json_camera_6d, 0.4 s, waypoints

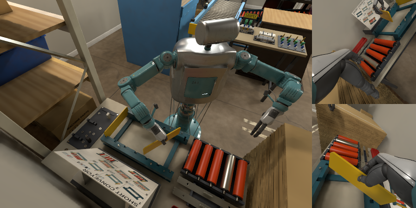R 37 192 822, 20 52 83, 59 61 -52, 0, tips 16 38 124, 22 53 125, 4 52 125. L 556 128 815, -1 65 76, 70 -54 48, 96, tips 15 12 123, 21 -106 124, 4 -106 125. Base. Camera 941, 1 -65 -76
{"right": {"position": [0.037, 0.192, 0.822], "rotation": [0.783, -0.594, 0.185, 0.590, 0.615, -0.523], "gripper": 0.000, "thumb": [0.016, 0.038, 0.124], "index": [0.022, 0.053, 0.125], "middle": [0.004, 0.052, 0.125]}, "left": {"position": [0.556, 0.128, 0.815], "rotation": [-0.718, -0.532, 0.448, 0.695, -0.537, 0.477], "gripper": 0.096, "thumb": [0.015, 0.012, 0.123], "index": [0.021, -0.106, 0.124], "middle": [0.004, -0.106, 0.125]}, "base": [0.000, 0.000, 0.000]}

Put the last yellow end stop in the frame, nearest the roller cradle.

{"right": {"position": [0.104, 0.213, 0.815], "rotation": [0.569, -0.754, 0.329, 0.811, 0.449, -0.376], "gripper": 0.000, "thumb": [0.018, 0.075, 0.104], "index": [0.019, 0.029, 0.111], "middle": [0.005, 0.037, 0.116]}, "left": {"position": [0.557, 0.128, 0.815], "rotation": [-0.718, -0.533, 0.447, 0.696, -0.537, 0.478], "gripper": 0.096, "thumb": [0.015, 0.012, 0.123], "index": [0.021, -0.106, 0.124], "middle": [0.004, -0.106, 0.125]}, "base": [0.000, 0.000, 0.000]}
